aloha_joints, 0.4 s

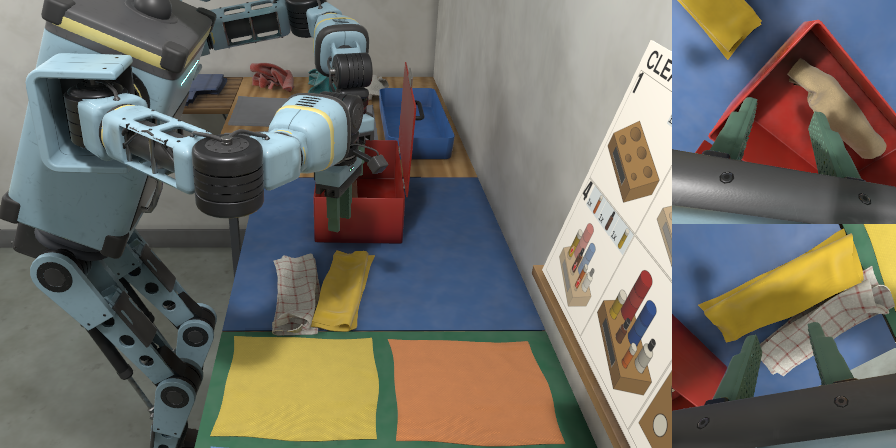R joints 112 47 -90 113 -92 89 -91, 458 -205 168, 1 0 -100, -38 -93 -1, 45. L joints 125 14 -104 93 -79 77 -74, 480 17 179, -1 -1 -100, -50 87 -1, 51. Torso joints 434. Base. Camera 460 -1313 769, -1 87 -48, 100 1 0
[2.178, 0.247, -1.823, 1.619, -1.378, 1.352, -1.296, 0.46, 1.954, 0.818, -1.575, 1.978, -1.609, 1.550, -1.593, 0.41, 0.434, 0.000, 0.000, 0.000]

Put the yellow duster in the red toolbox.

[2.129, 0.088, -1.784, 1.465, -1.384, 1.361, -1.569, 0.46, 1.939, 0.985, -1.597, 2.007, -1.623, 1.509, -1.860, 0.41, 0.434, 0.000, 0.000, 0.000]
